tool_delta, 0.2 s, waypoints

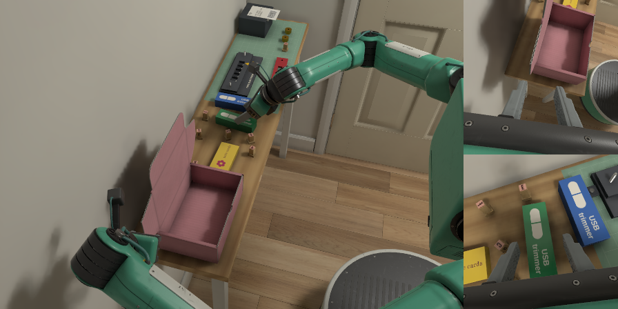R 38 919 1018, -58 77 27, 41 -1 91, 63. L -176 770 478, 11 76 64, 99 0 -17, 40. Base. Camera 975, 0 74 68, 100 0 0

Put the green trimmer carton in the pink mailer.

R496498535500500501500 L500501500501500501500 B500501500
